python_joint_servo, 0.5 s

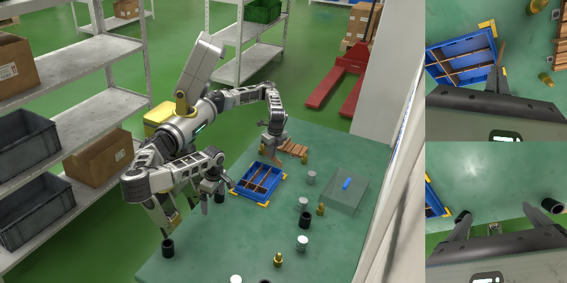R joints 124 60 -112 138 -73 83 -106, 292 -201 142, 0 0 -100, 0 -100 0, 110. L joints 84 63 -80 126 91 -96 35, 351 232 102, 0 1 -100, 47 88 1, 2. Torso joints 390. Base. Camera 758 -1018 1059, -41 71 -57, 86 51 1
right.servo_j([2.163, 1.047, -1.961, 2.404, -1.283, 1.449, -1.857])
right.gripper.move(0.110)
left.servo_j([1.472, 1.093, -1.391, 2.201, 1.583, -1.675, 0.612])
left.gripper.move(0.002)
torso.move(0.390)
base.move(0.000, 0.000, 0.000)

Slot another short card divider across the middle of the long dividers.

right.servo_j([2.160, 1.047, -1.963, 2.405, -1.286, 1.447, -1.856])
left.servo_j([1.473, 0.839, -1.412, 2.208, 1.573, -1.679, 1.236])
left.gripper.move(0.000)
torso.move(0.391)
